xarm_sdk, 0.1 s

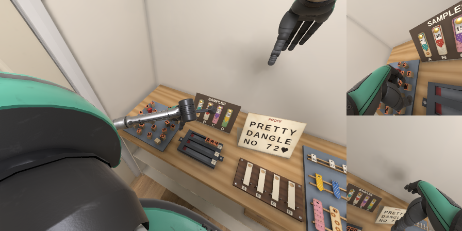R 552 52 1225, 0 0 -100, 100 0 0, 96, tips 15 -12 123, 21 106 124, 4 106 125, -13 107 122, -28 104 102. L 413 281 886, -7 8 -99, -68 -73 -1, 25, tips 15 -19 124, 15 -75 125, 7 -43 74, -10 -40 66, -21 -39 59. Base. Head 37 46. Camera 83 49 1389, 52 42 -74, 60 -80 -3
right.set_servo_cartesian([552.4, 52.1, 1224.8, -179.9, -0.1, 90.1])
right.set_gripper_position(850)
right.move_thumb(15.0, -12.0, 123.1)
right.move_index(21.1, 105.6, 124.2)
right.move_middle(4.0, 106.3, 125.3)
right.move_ring(-12.5, 106.7, 121.6)
right.move_little(-28.1, 104.4, 102.2)
left.set_servo_cartesian([412.5, 281.0, 885.8, -179.7, 6.1, -42.8])
left.set_gripper_position(224)
left.move_thumb(15.3, -18.9, 124.3)
left.move_index(15.2, -74.8, 125.4)
left.move_middle(6.6, -43.4, 73.9)
left.move_ring(-9.8, -40.3, 65.8)
left.move_little(-21.1, -39.2, 59.5)
base.move(0.0, 0.0, 0.0)
head.move(37.2, 45.9)

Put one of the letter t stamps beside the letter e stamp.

right.set_servo_cartesian([552.7, 51.9, 1224.5, -179.9, 0.0, 90.1])
left.set_servo_cartesian([399.1, 346.1, 884.8, -179.7, 3.4, -24.8])
left.set_gripper_position(227)
left.move_thumb(15.1, -18.2, 124.3)
left.move_index(15.2, -74.7, 125.4)
left.move_middle(6.6, -43.4, 74.1)
left.move_little(-20.8, -39.2, 59.6)
base.move(-0.1, 0.0, 0.0)
